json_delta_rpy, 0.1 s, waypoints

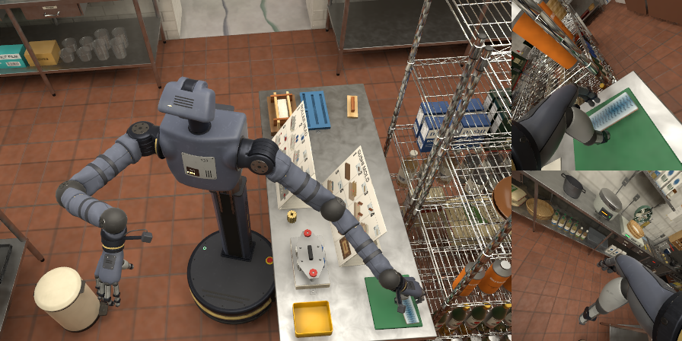R 608 -84 488, 0 0 -100, 100 0 0, 96, tips 15 -12 123, 21 106 124, 4 106 125, -13 107 122, -28 104 102. L 295 823 58, 0 -1 -100, 33 -95 1, 61, tips 15 -9 125, 24 -84 126, 6 -85 126, -10 -40 66, -21 -39 59. Base. Camera 1045 484 1758, -58 -17 -79, -22 97 -5

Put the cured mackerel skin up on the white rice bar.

{"right": {"position": {"x": 0.0, "y": -0.6, "z": 0.5}}, "left": {"position": {"x": -1.4, "y": 5.0, "z": 0.9}, "rotation": {"roll": 0.3, "pitch": 0.4, "yaw": 0.5}, "grip": 0.64, "thumb": {"thumb_x": 0.1, "thumb_y": 0.6, "thumb_z": 0.0}, "index": {"index_x": 0.0, "index_y": -0.2, "index_z": 0.0}, "middle": {"middle_x": 0.0, "middle_y": -0.1, "middle_z": 0.0}, "ring": {"ring_x": -0.1, "ring_y": 0.5, "ring_z": -0.4}, "little": {"little_x": -0.4, "little_y": 0.0, "little_z": -0.7}}, "base": {"forward": -0.2, "left": 0.0, "turn_left": 0.0}}
